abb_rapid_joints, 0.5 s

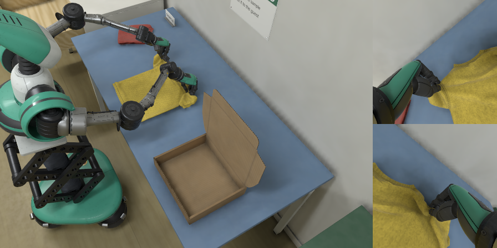R joints 83 17 -75 58 38 -67 56, 719 -102 27, 2 -4 -100, 98 -18 3, 0, tips 15 35 125, 21 49 125, 4 48 126, -13 47 122, -28 49 109. L joints 107 28 -108 73 63 -57 62, 701 139 83, 4 5 -100, -99 -9 -5, 0, tips 14 -34 125, 21 -49 125, 5 -49 126, -13 -47 122, -28 -49 110. Torso joints 200. Base. Camera 133 -1047 1194, 31 52 -80, 86 -50 1
T_ROB_R: MoveAbsJ [82.7,16.6,-75.2,58.1,37.9,-66.9,56.5], vmax, fine, tool0;
T_ROB_R: g_MoveTo 0.0;
T_ROB_R: Set_thumb [14.9,35.3,124.9];
T_ROB_R: Set_index [21.3,49.4,125.4];
T_ROB_R: Set_middle [4.5,48.4,126.3];
T_ROB_R: Set_ring [-12.6,47.2,122.0];
T_ROB_R: Set_little [-27.8,49.4,109.4];
T_ROB_L: MoveAbsJ [107.1,27.7,-107.9,72.8,63.4,-56.7,62.3], vmax, fine, tool0;
T_ROB_L: g_MoveTo 0.0;
T_ROB_L: Set_thumb [14.4,-34.2,125.5];
T_ROB_L: Set_index [20.7,-48.9,125.0];
T_ROB_L: Set_middle [4.5,-49.2,126.2];
T_ROB_L: Set_ring [-12.7,-46.9,122.0];
T_ROB_L: Set_little [-27.8,-49.4,109.5];
Set_torso [200.1];
Set_base [0.0,0.0,0.0];

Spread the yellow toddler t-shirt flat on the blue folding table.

T_ROB_R: MoveAbsJ [83.2,15.2,-73.9,53.2,38.8,-66.0,56.3], vmax, fine, tool0;
T_ROB_R: Set_thumb [16.8,54.9,118.0];
T_ROB_R: Set_index [19.8,38.3,121.3];
T_ROB_R: Set_middle [4.9,41.5,122.3];
T_ROB_R: Set_ring [-12.5,48.0,121.1];
T_ROB_R: Set_little [-27.7,49.4,109.4];
T_ROB_L: MoveAbsJ [104.1,25.6,-109.9,67.3,62.3,-55.6,68.4], vmax, fine, tool0;
T_ROB_L: Set_thumb [16.8,-57.6,117.4];
T_ROB_L: Set_index [20.4,-39.2,121.1];
T_ROB_L: Set_middle [4.8,-42.6,122.9];
T_ROB_L: Set_ring [-12.7,-46.8,122.0];
T_ROB_L: Set_little [-27.8,-50.2,109.5];
